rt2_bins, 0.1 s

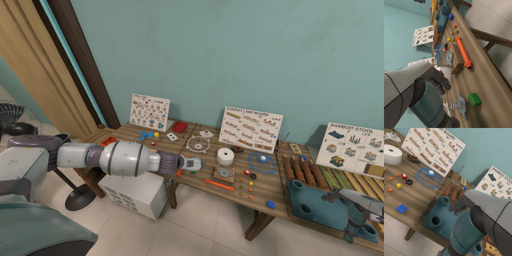R 494 -430 990, -7 -1 -100, 100 0 -7, 119, tips 21 -14 152, 30 130 154, 6 130 154. L 604 194 900, 65 22 -73, -32 95 0, 69, tips 21 -12 154, 33 -103 155, 9 -101 155. Base. Camera 125 29 1552, 76 27 -60, 34 -94 0

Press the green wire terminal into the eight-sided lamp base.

0 128 128 128 128 128 128 0 128 128 128 128 128 128 128 128 128 128 128 126 125 140 128 139 128 126 128 128 131 128 128 126 128 128 128 128
